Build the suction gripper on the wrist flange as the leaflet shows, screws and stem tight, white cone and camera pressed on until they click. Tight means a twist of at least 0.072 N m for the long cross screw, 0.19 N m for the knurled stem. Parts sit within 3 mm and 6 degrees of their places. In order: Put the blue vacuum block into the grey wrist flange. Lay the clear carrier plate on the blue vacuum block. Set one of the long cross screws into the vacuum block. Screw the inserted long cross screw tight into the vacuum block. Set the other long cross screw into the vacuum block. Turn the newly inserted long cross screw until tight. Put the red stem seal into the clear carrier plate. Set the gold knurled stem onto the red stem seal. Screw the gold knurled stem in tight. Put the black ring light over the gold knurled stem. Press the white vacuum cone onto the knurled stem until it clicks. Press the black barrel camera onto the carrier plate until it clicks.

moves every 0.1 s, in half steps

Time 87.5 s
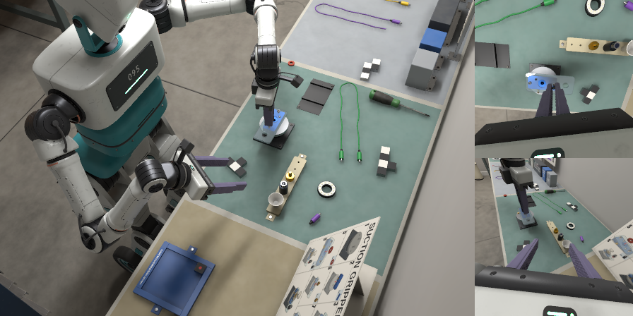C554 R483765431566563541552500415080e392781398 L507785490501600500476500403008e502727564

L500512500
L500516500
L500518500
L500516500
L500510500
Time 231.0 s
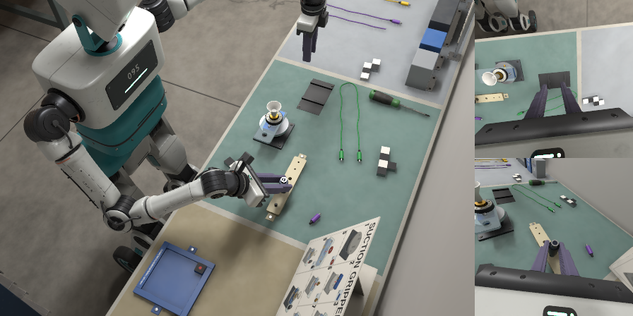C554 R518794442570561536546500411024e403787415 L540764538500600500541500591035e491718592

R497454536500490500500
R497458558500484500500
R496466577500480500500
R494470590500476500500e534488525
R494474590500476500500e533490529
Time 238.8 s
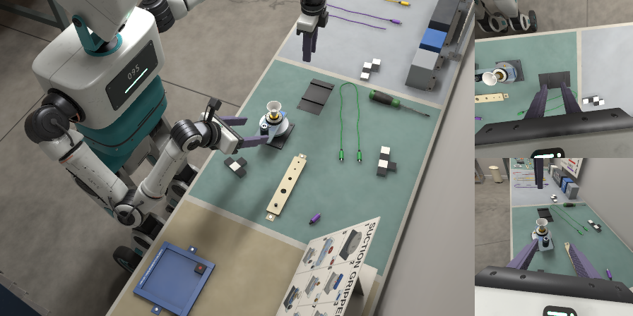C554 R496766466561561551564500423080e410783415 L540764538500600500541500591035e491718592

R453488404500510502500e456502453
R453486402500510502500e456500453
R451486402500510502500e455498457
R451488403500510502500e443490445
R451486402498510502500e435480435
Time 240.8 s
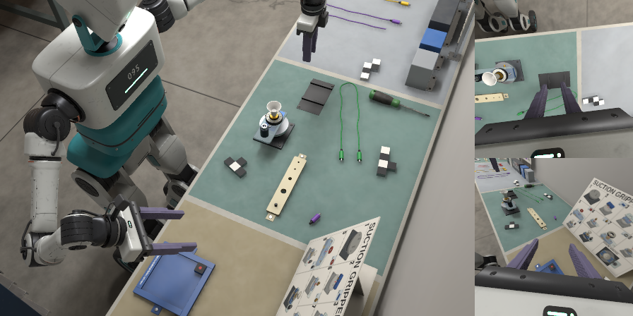C554 R456753384572563530538500408080e362768382 L540764538500600500541500591035e491718592

hold
hold
hold
hold
hold
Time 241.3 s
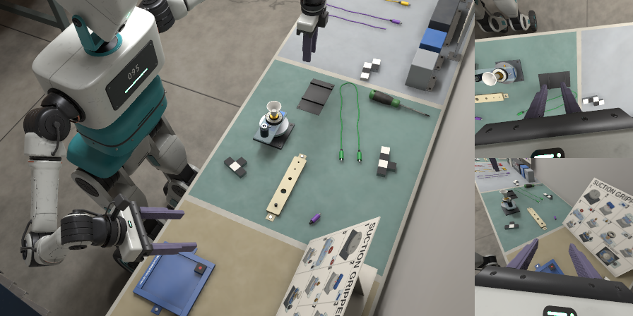C554 R456753384572563530538500408080e362768382 L540764538500600500541500591035e491718592

done
